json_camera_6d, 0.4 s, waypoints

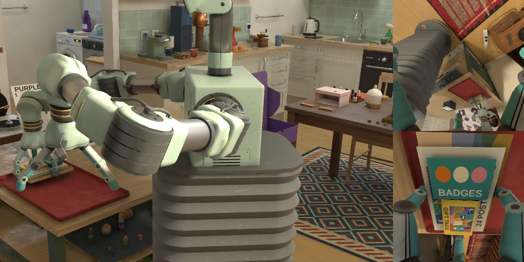R -565 137 1697, -3 95 30, 33 29 -90, 125, tips 0 -69 149, 64 44 146, -55 34 146. L -271 100 1051, -5 87 49, -81 25 -52, 142, tips 0 109 127, 95 -55 129, -95 -55 129. Base. Camera 1587, 3 -95 -30
{"right": {"position": [-0.565, 0.137, 1.697], "rotation": [0.943, -0.074, 0.323, 0.330, 0.293, -0.897], "gripper": 0.125, "thumb": [0.000, -0.069, 0.149], "index": [0.064, 0.044, 0.146], "middle": [-0.055, 0.034, 0.146]}, "left": {"position": [-0.271, 0.100, 1.051], "rotation": [0.578, 0.426, -0.696, -0.815, 0.251, -0.522], "gripper": 0.142, "thumb": [0.000, 0.109, 0.127], "index": [0.095, -0.055, 0.129], "middle": [-0.095, -0.055, 0.129]}, "base": [0.000, 0.000, 0.000]}

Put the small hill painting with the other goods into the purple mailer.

{"right": {"position": [-0.560, 0.092, 1.680], "rotation": [0.918, -0.101, 0.384, 0.396, 0.290, -0.871], "gripper": 0.109, "thumb": [0.000, -0.046, 0.151], "index": [0.048, 0.025, 0.150], "middle": [-0.050, 0.029, 0.147]}, "left": {"position": [-0.270, 0.100, 1.050], "rotation": [0.578, 0.428, -0.695, -0.815, 0.251, -0.522], "gripper": 0.142, "thumb": [0.000, 0.109, 0.127], "index": [0.095, -0.055, 0.129], "middle": [-0.095, -0.055, 0.128]}, "base": [0.000, 0.000, 0.000]}
